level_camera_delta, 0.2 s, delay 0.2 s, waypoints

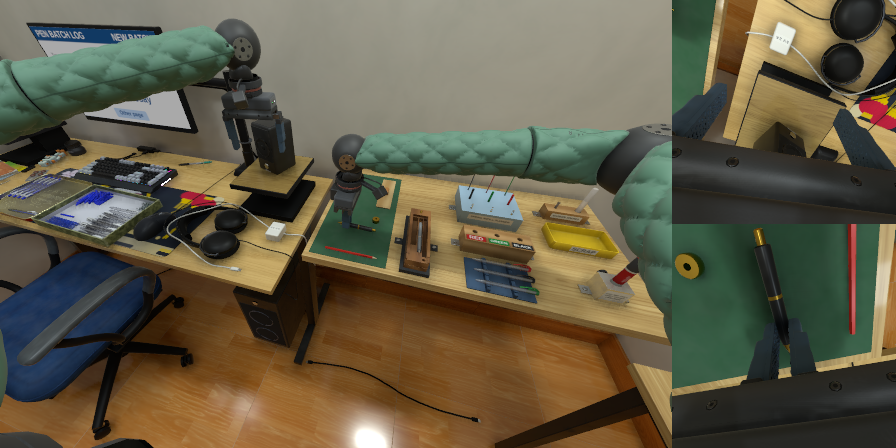R 32 480 542, -1 100 1, -30 0 -95, 12. L -196 286 616, 0 100 0, -99 0 13, 110. Camera 522, 0 67 74, 100 0 0

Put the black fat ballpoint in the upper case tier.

R540450500504554507498 L500500500500500500500
